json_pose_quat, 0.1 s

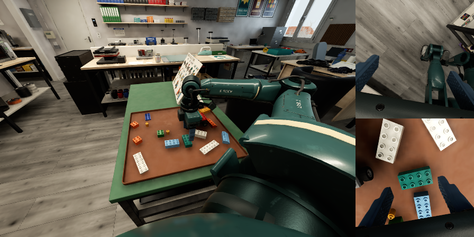R 338 -361 932, 0 -1 -100, -86 51 0, 72. L 271 331 1023, 1 0 -100, 1 -100 0, 110. Base. Head -44 37. Camera 92 -60 1297, 57 -55 -60, -69 -72 0
{"right": {"position": [0.338, -0.361, 0.932], "rotation": [0.004, 0.494, -0.869, 0.002], "gripper": 0.072}, "left": {"position": [0.271, 0.331, 1.023], "rotation": [0.002, 1.000, 0.004, 0.005], "gripper": 0.110}, "base": [0.000, 0.000, 0.000], "head": [-0.766, 0.649]}

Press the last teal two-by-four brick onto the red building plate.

{"right": {"position": [0.337, -0.361, 0.921], "rotation": [0.004, 0.494, -0.870, 0.000]}}
